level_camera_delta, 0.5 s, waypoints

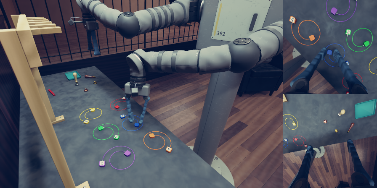R -283 244 930, 0 100 0, -51 0 86, 124. L -22 442 535, -4 98 -20, -97 1 25, 25. Camera 484, 0 50 86, 100 0 0

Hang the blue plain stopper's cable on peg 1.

R500500500 L498530501500503501500
